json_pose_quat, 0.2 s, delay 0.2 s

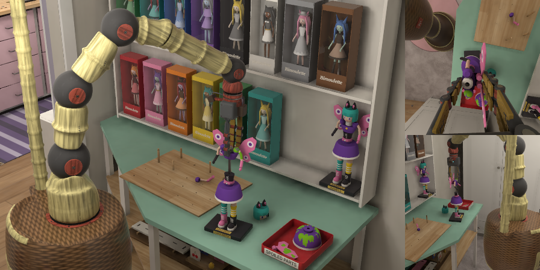R 586 -26 1114, -2 -1 -100, 82 57 -2, 49. Base. Camera -323 -1653 2064, 40 81 -44, 90 -44 -1
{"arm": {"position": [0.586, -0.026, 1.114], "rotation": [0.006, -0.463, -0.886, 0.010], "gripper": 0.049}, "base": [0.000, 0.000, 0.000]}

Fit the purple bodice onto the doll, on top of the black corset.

{"arm": {"position": [0.586, -0.026, 1.102], "rotation": [0.006, -0.463, -0.886, 0.012], "gripper": 0.045}}
